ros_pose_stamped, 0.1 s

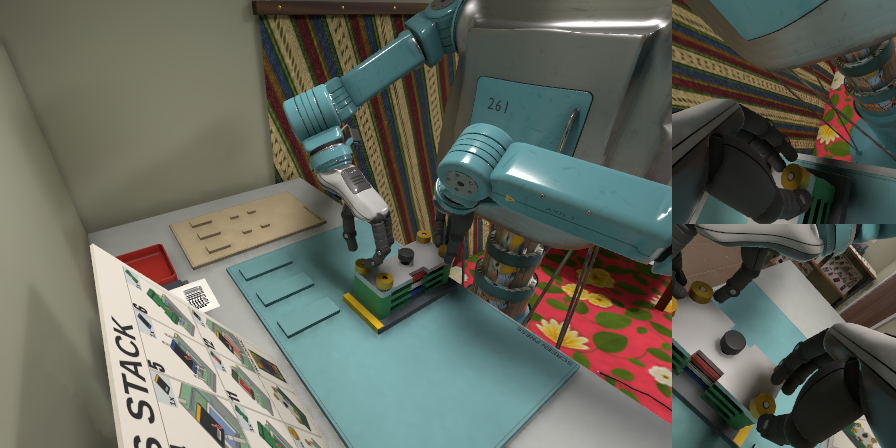R 455 -25 118, 0 0 -100, -8 100 0, 31, tips 15 24 124, 24 70 125, 6 70 125. L 313 27 96, 0 -1 -100, 66 75 0, 30, tips 15 -24 124, 24 -69 125, 6 -69 125. Base. Camera 752 323 443, -49 -70 -52, -82 57 0
right_pose: {position: {x: 0.4549, y: -0.0253, z: 0.1181}, orientation: {x: -0.041, y: 0.999, z: -0.001, w: 0.002}}
right_gripper: {position: 0.0306}
right_thumb: {thumb_x: 0.0147, thumb_y: 0.0241, thumb_z: 0.1238}
right_index: {index_x: 0.0235, index_y: 0.0696, index_z: 0.1250}
right_middle: {middle_x: 0.0064, middle_y: 0.0700, middle_z: 0.1252}
left_pose: {position: {x: 0.3127, y: 0.0270, z: 0.0964}, orientation: {x: 0.352, y: 0.936, z: -0.002, w: 0.001}}
left_gripper: {position: 0.0296}
left_thumb: {thumb_x: 0.0155, thumb_y: -0.0244, thumb_z: 0.1244}
left_index: {index_x: 0.0237, index_y: -0.0689, index_z: 0.1250}
left_middle: {middle_x: 0.0059, middle_y: -0.0691, middle_z: 0.1255}
base: {forward: 0.0000, left: 0.0000, turn_left: 0.000}

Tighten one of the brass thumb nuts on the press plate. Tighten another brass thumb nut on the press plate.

right_pose: {position: {x: 0.4547, y: -0.0252, z: 0.1183}, orientation: {x: -0.218, y: 0.976, z: -0.001, w: 0.002}}
right_thumb: {thumb_x: 0.0148, thumb_y: 0.0240, thumb_z: 0.1238}
right_index: {index_x: 0.0235, index_y: 0.0698, index_z: 0.1250}
right_middle: {middle_x: 0.0064, middle_y: 0.0701, middle_z: 0.1252}
left_pose: {position: {x: 0.3128, y: 0.0272, z: 0.0964}, orientation: {x: 0.352, y: 0.936, z: -0.003, w: 0.001}}
left_gripper: {position: 0.0291}
left_thumb: {thumb_x: 0.0153, thumb_y: -0.0245, thumb_z: 0.1244}
left_index: {index_x: 0.0236, index_y: -0.0686, index_z: 0.1251}
left_middle: {middle_x: 0.0063, middle_y: -0.0686, middle_z: 0.1256}
